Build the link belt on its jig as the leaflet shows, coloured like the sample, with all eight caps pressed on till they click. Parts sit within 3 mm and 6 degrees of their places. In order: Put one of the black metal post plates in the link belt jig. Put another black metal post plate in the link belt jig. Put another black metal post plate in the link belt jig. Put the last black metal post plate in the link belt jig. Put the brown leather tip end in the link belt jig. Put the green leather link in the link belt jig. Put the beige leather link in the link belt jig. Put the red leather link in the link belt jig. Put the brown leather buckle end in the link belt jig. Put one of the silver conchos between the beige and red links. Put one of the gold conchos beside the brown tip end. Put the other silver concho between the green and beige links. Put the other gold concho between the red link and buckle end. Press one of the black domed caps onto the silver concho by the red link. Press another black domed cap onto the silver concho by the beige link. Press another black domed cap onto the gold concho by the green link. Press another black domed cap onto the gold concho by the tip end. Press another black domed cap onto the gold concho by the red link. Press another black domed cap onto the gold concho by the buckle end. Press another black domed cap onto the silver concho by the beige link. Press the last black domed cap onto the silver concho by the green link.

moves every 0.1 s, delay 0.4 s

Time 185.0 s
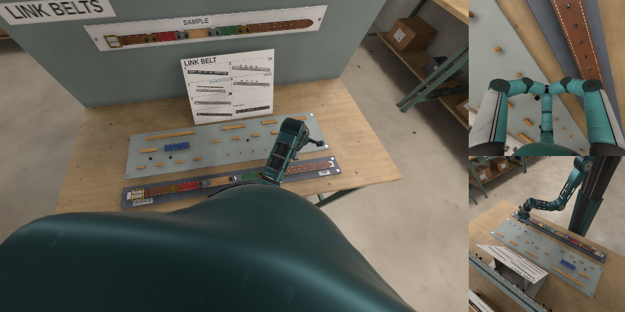C562 R560673347501600501424501436007t500488636i510506635m489506636e521638279 E519562

R476503476
R484503484
R491502491t500503498i494497496m506496495
R496501496
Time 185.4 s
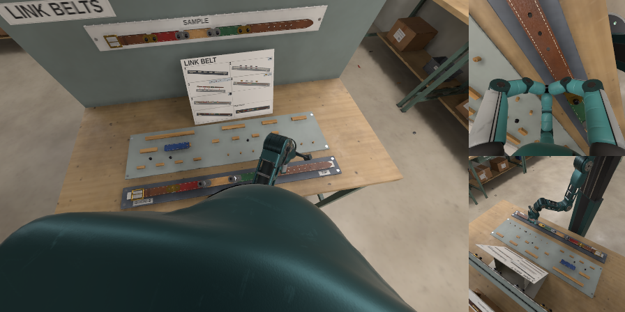C562 R546673332501600501423501436007t500488636i510506635m489506636e513643264 E519562

hold
Ri494497496
R499500500
hold
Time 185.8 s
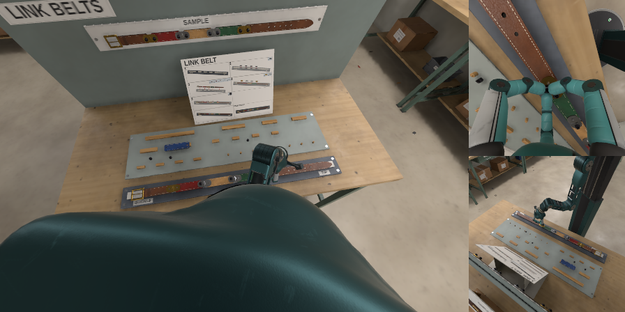C562 R539674325500600500423500436007t500488636i510506635m489506636e509644256 E519562

hold
hold
R500505500
R500509501
R500509500
